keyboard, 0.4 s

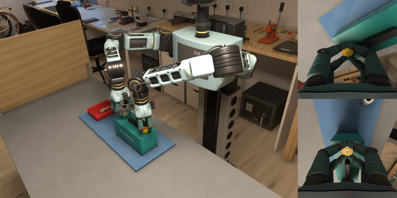R -169 631 892, 0 100 -1, 76 0 65, 0, tips 19 -7 129, 19 6 129, -19 7 130, -19 -8 129. L -69 631 772, 0 100 0, -22 0 98, 0, tips 19 5 128, 19 -6 129, -19 -6 129, -19 7 130. Base. Camera 753, -4 53 84, 100 8 0

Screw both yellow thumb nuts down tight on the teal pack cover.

R> d1 f1 e46 thumb 0 3 -1 index 0 -4 -3 middle 0 -3 -2 ring 0 4 -2 L> f1 e46 thumb -1 1 1 index 0 -3 2 middle 0 -3 2 ring 0 5 3
